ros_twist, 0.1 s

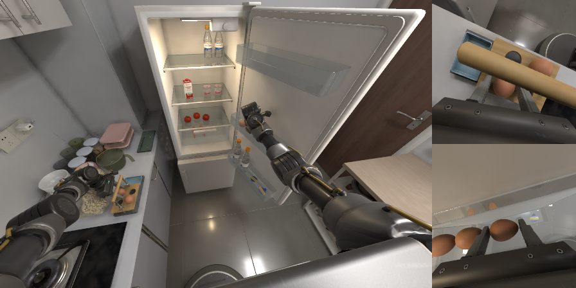R 716 -374 422, 14 -40 -90, -95 -30 -1, 61. L 617 435 218, 5 -31 -95, -99 -16 0, 53. Base. Camera 131 -15 975, 70 -14 -70, -19 -98 0

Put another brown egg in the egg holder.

right_twist: {linear: {x: 0.000, y: 0.000, z: 0.000}, angular: {x: 0.00, y: 0.00, z: 0.00}}
right_gripper: {position: 0.058}
left_twist: {linear: {x: 0.000, y: 0.000, z: 0.000}, angular: {x: 0.00, y: 0.00, z: 0.00}}
left_gripper: {position: 0.053}
cmd_vel: {linear: {x: 0.000, y: 0.000}, angular: {z: 0.00}}
